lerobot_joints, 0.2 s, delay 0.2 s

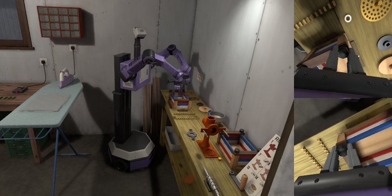R joints 134 12 42 101 -27 -66 58, 474 -58 121, 0 1 -100, -25 97 1, 24. L joints 133 36 40 107 -39 -74 -28, 484 185 120, 0 0 -100, 99 -13 0, 25. Torso joints 657. Base. Camera 873 -1642 760, -37 85 -38, 91 41 4
{"right_j1.pos": 134.1, "right_j2.pos": 11.8, "right_j3.pos": 42.2, "right_j4.pos": 100.6, "right_j5.pos": -26.6, "right_j6.pos": -65.7, "right_j7.pos": 58.4, "right_grip.pos": 26, "left_j1.pos": 133.4, "left_j2.pos": 35.7, "left_j3.pos": 40.2, "left_j4.pos": 107.5, "left_j5.pos": -39.5, "left_j6.pos": -74.4, "left_j7.pos": -27.5, "left_grip.pos": 27, "t1.pos": 657.4, "forward.pos": 0.0, "left.pos": 0.0, "turn_left.pos": 0.0}

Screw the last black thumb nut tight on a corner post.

{"right_j1.pos": 142.6, "right_j2.pos": 0.1, "right_j3.pos": 31.0, "right_j4.pos": 100.4, "right_j5.pos": -9.3, "right_j6.pos": -57.3, "right_j7.pos": 104.0, "right_grip.pos": 17, "left_j1.pos": 124.7, "left_j2.pos": 42.1, "left_j3.pos": 51.1, "left_j4.pos": 107.1, "left_j5.pos": -44.7, "left_j6.pos": -83.6, "left_j7.pos": -78.3, "left_grip.pos": 0, "t1.pos": 657.8, "forward.pos": 0.1, "left.pos": 0.0, "turn_left.pos": 0.0}
